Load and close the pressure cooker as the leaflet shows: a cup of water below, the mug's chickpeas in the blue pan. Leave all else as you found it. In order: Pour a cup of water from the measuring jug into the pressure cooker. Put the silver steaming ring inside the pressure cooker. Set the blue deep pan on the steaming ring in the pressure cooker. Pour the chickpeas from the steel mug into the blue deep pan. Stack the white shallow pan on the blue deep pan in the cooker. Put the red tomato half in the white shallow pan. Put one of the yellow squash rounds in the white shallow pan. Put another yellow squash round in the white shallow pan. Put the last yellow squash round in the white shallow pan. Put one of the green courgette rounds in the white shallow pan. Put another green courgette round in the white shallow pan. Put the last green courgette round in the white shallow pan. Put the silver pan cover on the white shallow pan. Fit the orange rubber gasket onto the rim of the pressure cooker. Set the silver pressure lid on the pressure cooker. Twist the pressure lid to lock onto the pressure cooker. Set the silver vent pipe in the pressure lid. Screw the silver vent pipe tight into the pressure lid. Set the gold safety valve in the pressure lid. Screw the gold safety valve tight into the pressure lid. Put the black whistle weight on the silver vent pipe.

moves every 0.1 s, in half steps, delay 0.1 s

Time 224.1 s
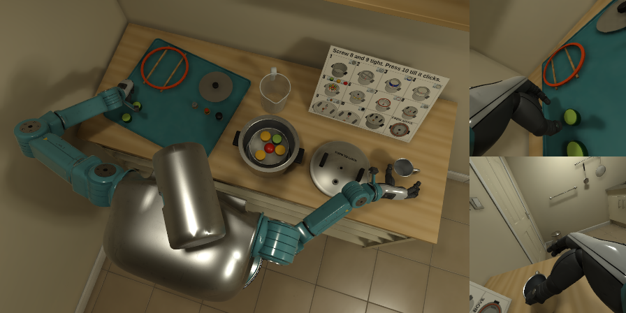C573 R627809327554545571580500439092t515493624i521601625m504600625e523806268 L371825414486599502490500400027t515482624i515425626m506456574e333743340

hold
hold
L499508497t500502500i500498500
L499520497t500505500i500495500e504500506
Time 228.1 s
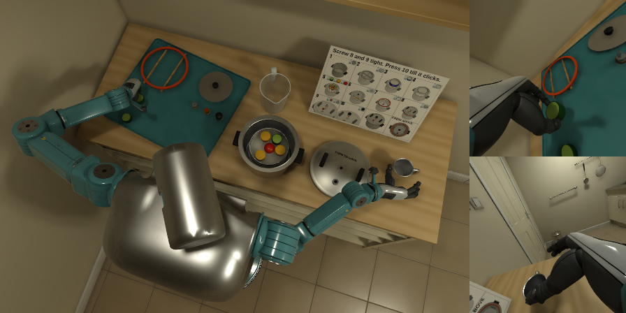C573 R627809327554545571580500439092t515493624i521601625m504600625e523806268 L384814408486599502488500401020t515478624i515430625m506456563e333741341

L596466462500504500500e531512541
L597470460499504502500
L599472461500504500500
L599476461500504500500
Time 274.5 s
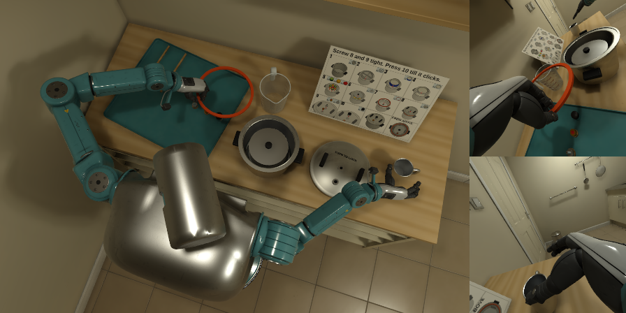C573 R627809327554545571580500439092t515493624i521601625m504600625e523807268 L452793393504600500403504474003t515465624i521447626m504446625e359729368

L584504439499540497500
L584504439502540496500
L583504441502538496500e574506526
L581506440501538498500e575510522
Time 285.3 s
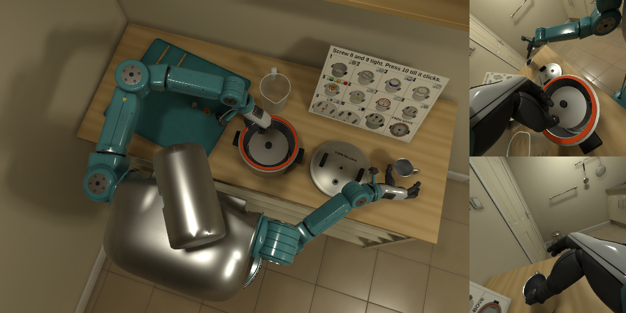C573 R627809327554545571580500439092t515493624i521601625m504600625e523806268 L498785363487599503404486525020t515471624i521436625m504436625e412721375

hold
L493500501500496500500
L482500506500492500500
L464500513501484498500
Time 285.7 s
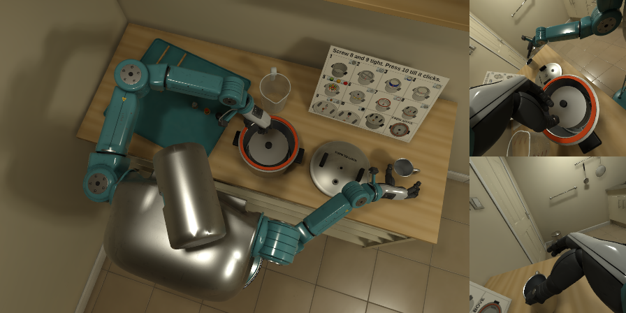C573 R627809327554545571580500439092t515493624i521601625m504600625e523806268 L498785363486599503404486523020t515471624i521436625m504436625e412720375

L449502520501476498500
L434500524502468496500
L426502528502464496500
L423500529502462496500e422476494
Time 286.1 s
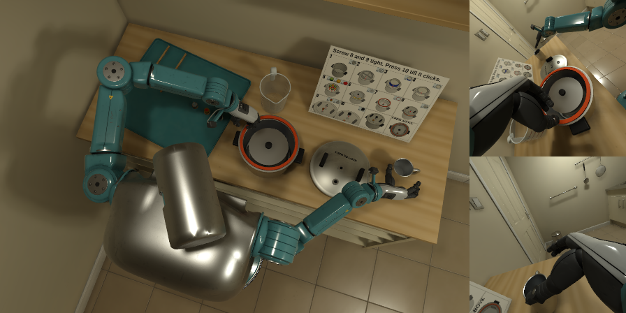C573 R627809327554545571580500439092t515493624i521601625m504600625e523806268 L484785368488599502401488501020t515471624i521436625m504436625e396717376

L423502529503462499500
L423500529503462499500
L422502531501462498500
L422500532501462498500
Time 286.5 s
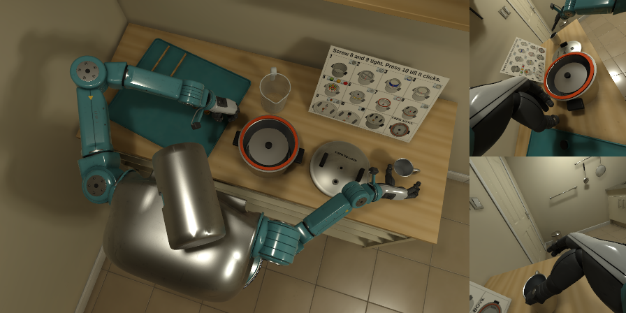C573 R627809327554545571580500439092t515493624i521601625m504600625e523805268 L470785373490599500403490477020t515471624i521436625m504436625e384714374

L423502533501462498500
L424502531503462499500e428502475
L423502533503462499500
L425500534503462499500
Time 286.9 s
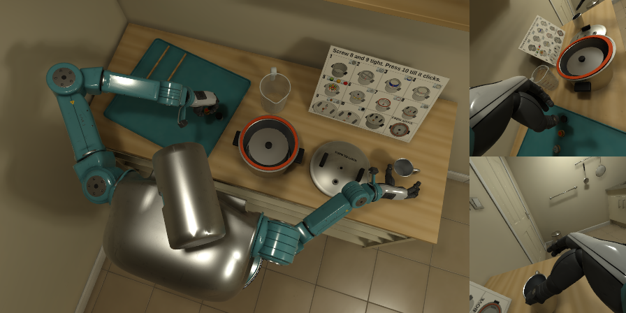C573 R627809327554545571580500439092t515493624i521601625m504600625e523806268 L453785380492600499413492451020t515471624i521436625m504436625e367715370

L423500533501462498500
L422500531502462496500
L423502529503462497500
L422502526503462499500e445514460
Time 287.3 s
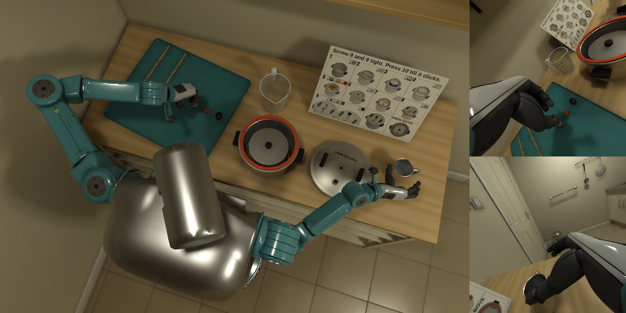C573 R627809327554545571580500439092t515493624i521601625m504600625e523806268 L437786387495600498430495428020t515471624i521436625m504436625e353719362

Re500500500 L422502526501462498500e450512458
L421502524501462498500e451518456
L419502523503462499500e455522453
L419500523503462499500e456520454
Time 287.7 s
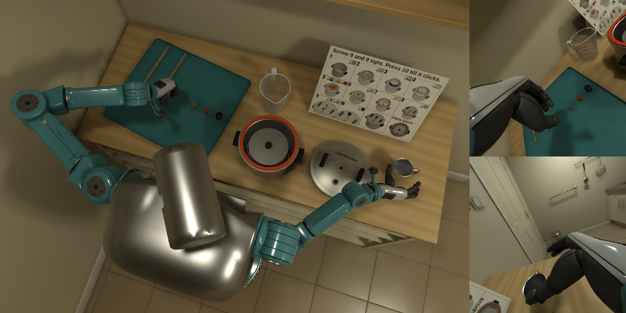C573 R627809327554545571580500439092t515493624i521601625m504600625e523806267 L421786392497600498453497412020t515471624i521436625m504436625e342723353

L422502522503462497500e463522452
L430500518501466498500e469516459
L437500515501472498500e475516466
L456500512502480501500
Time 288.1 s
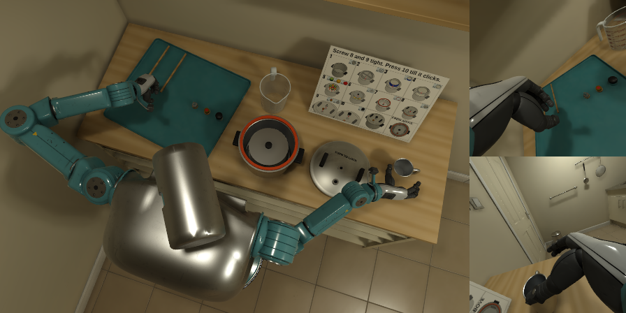C573 R627809327554545571580500439092t515493624i521601625m504600625e523806267 L405786397500600499477499403020t515471624i521436625m504436625e334727343

L474502506502486501500
L488500504
hold
L500500500
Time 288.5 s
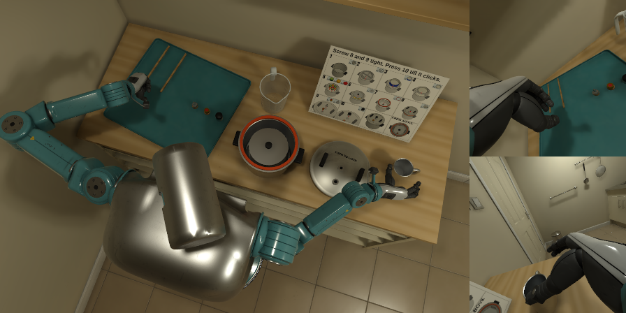C573 R627809327554545571580500439092t515493624i521601625m504600625e523806267 L400786398500600500486500401020t515471624i521436625m504436625e331728340

hold
B500500501
B498500509
B494501523
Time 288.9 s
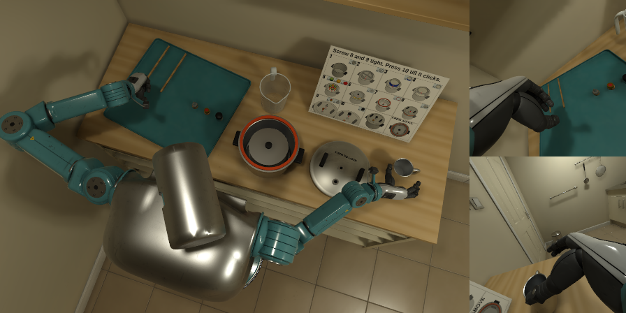C573 R626809328553545572580500440092t515493624i521601625m504600625e523806268 L398786397500600500486500401020t515471624i521436625m504436625e330728338

B490502538
B487502552
B485502562
B484502567
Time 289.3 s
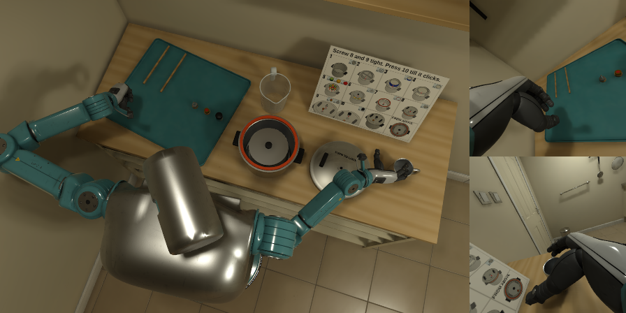C573 R616809345544545578587500450092t515493624i521601625m504600625e521806272 L382786386500600500499500400020t515471624i521436625m504436625e323728323

B484502568
B485502565
B486502558
B489502547
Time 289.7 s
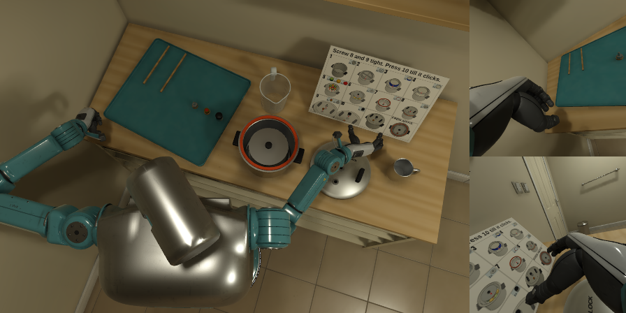C573 R593809373526545585596500471092t515493624i521601625m504600625e516806281 L355786361500600500521500402020t515471624i521436625m504436625e312728282

B492502533
B496501517
hold
hold
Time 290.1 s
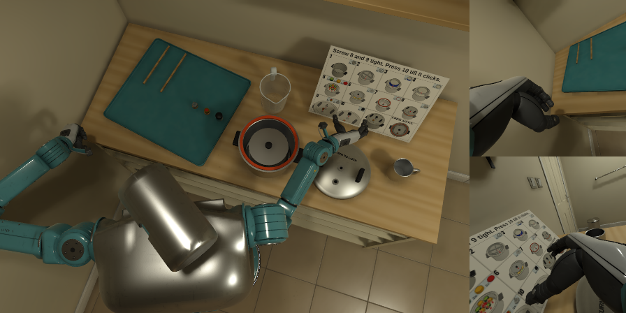C573 R585809380521545587597500477092t515493624i521601625m504600625e514806284 L349786352500600500527500404020t515471624i521436625m504436625e310728271

hold
hold
Rt500501500i500499500m500499500
R502502494497500503500t500507500i500494500m500494500
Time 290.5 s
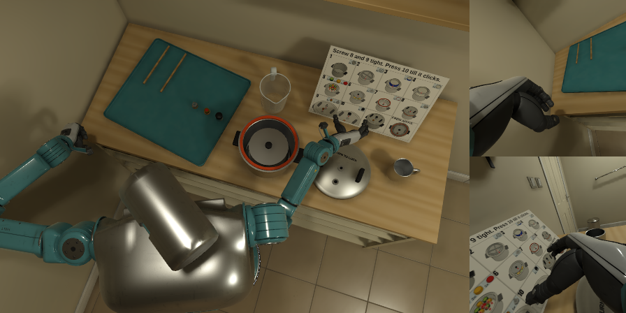C573 R585809380521545587597500477092t515493624i521601625m504600625e514806283 L349786353500600500527500404020t515471624i521436625m504436625e310728272

R505502487491500505500t500512500i500488500m500488500e526498485
R513504475485500509500t500505500i500497500m500499500e548494472
R516506466479500513500t500510501i500494501m500497500e561490469
R518510456475500520500t500502500i501498500m500498500e558486474
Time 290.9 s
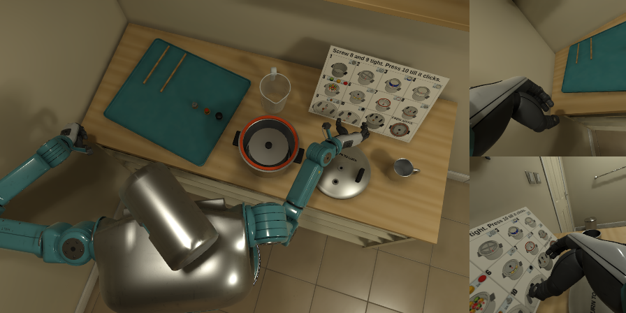C573 R587810376518552583597503477076t515502624i521593626m504594625e519805281 L349786353500600500527500404020t515471624i521436625m504436625e310728272

R520510452469500522500t500503500m500495500e553486483
R521510448467500521500i500498499m500495500e547484491
R521510448467500521500t500506500i500497500m500497500e545484495
R523512449467500523500t501520499i499488500m500493500
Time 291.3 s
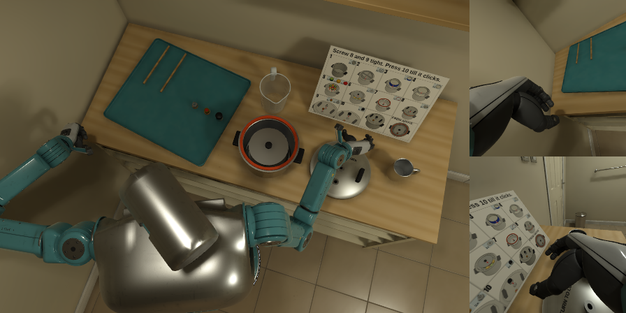C573 R591813365509571570596512475068t515506625i521588625m504589625e531802276 L349786353500600500527500404020t515471624i521436625m504436625e310728272

R523512449467500523500t500503500i500496500m500498500
R523512449467500521500t500494500i500502500m500501500
R523512449469500522500e551472497
R525512450469500522500m500502500e554468496
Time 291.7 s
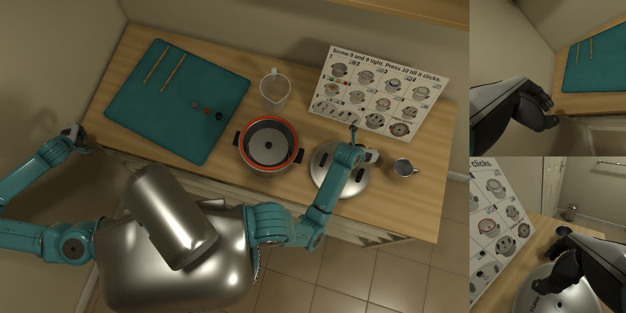C573 R595816354496586551593521471060t515510625i521585626m504587625e539799277 L349786353500600500527500404020t515471624i521436625m504436625e310728272

R526512448467500521500
R523514449467500521500
R523512451467500521500
R520512456470500520500
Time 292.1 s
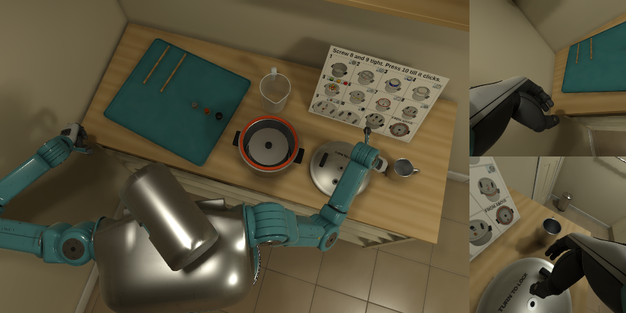C573 R600819342482594530589529465066t515506625i521587626m504588625e549793277 L349786353500600500527500404020t515471624i521436625m504436625e310728272

R518510462476500516500
R513508473482500512500
R510504482488500508500
R505502493
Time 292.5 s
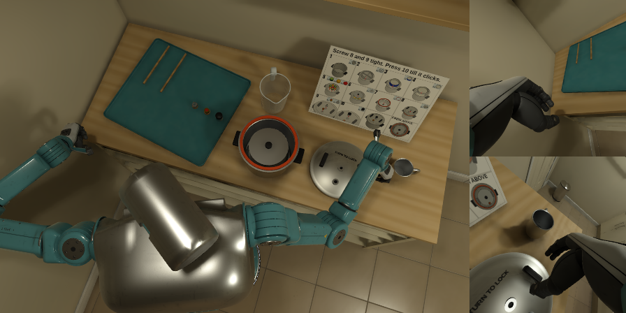C573 R603821334471595515586532460066t515506625i521587626m504588625e555788279 L349786353500600500527500404020t515471624i521436625m504436625e310728272

hold
hold
hold
hold
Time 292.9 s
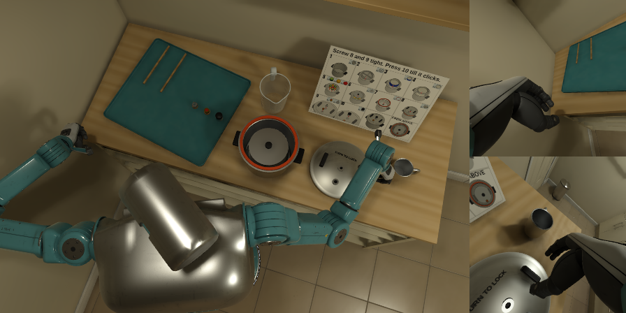C573 R603821334470595514586533460066t515506625i521587626m504588625e555787279 L349786353500600500527500404020t515471624i521436625m504436625e310728272

R500512500
R501526498
R501548498
R501564498
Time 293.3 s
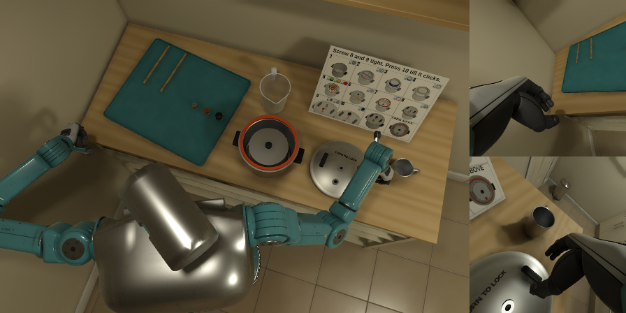C573 R603825333470595514586533460066t515506625i521587626m504588625e555788279 L349786353500600500527500404020t515471624i521436625m504436625e310728272

R501568498
R501562498
R502546501
R500532500
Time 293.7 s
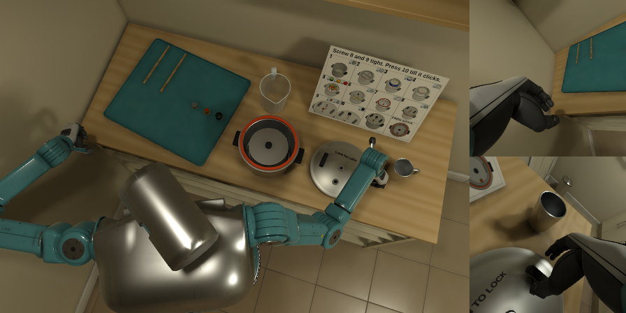C573 R603839333470594514586533460066t515506625i521587626m504588625e551791278 L349786353500600500527500404020t515471624i521436625m504436625e310728272

R500518500
hold
hold
hold
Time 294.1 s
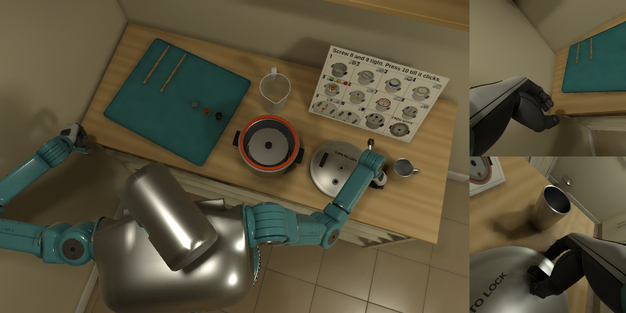C573 R603841333471595514586532460065t515506625i521586625m504588625e551791279 L349786352500600500527500404020t515471624i521436625m504436625e310728272

Rt500504500i500496500m500495500
hold
Ri500495500m500495500
Rt500499500i500495500m500495500
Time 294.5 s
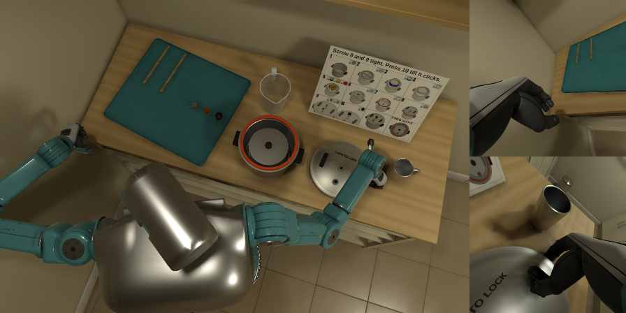C573 R603841333471595514586532460059t515509625i521583625m504584625e550791279 L349786353500600500527500404020t515471624i521436625m504436625e310728272

Ri501495500m500495500
Ri501500500m500495500
Rt500503500i500498500m500499500
Rt500512499i500493499m500497499
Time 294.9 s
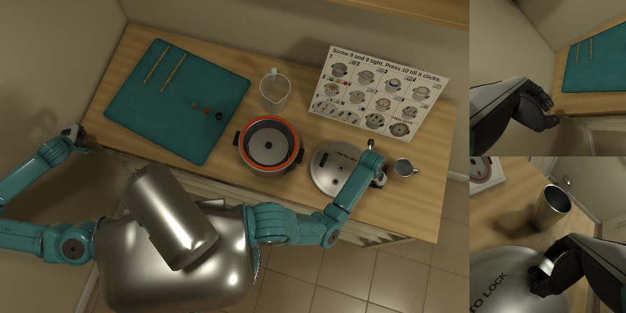C573 R603842333471595514586532460057t515508625i521580625m504580626e550791279 L349786353500600500527500404020t515471624i521436625m504436625e310728272

Rt501520498i499488498m500495498
Rt501520498i499486498m500493498
Rt501520497i499484497m500490498
R500500500500500500500
